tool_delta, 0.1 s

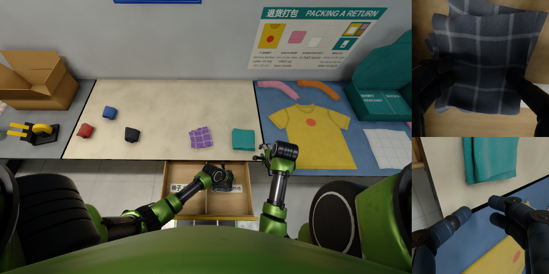R 292 781 326, 0 77 64, 0 -64 77, 20, tips 0 -19 145, 12 18 146, -12 18 146. L 97 962 215, -1 100 5, 100 1 0, 60, tips 0 39 146, 12 -38 147, -12 -37 147. Base. Head 0 62. Camera 1665, 0 88 47, 100 0 0

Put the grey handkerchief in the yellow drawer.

R500500500500500500499t500500501i500500500m500500500 L500500500500500500522t500511500i500489500m500489500 B500500500 E501500
